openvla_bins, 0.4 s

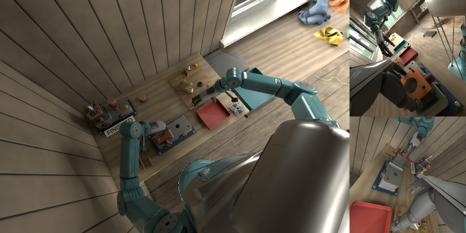R 164 -75 897, 3 34 94, -99 14 -2, 90, tips 15 -6 124, 21 99 125, 4 100 125. L -75 85 855, 4 38 93, -85 51 -17, 51, tips 16 -3 124, 15 -95 126, 7 -45 63. Base. Camera 993, -3 -35 -94

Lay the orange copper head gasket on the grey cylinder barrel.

128 128 128 128 128 128 241 128 128 128 128 128 128 128 128 128 128 128 128 128 128 128 170 128 144 128 127 116 126 128 129 133 128 128 128
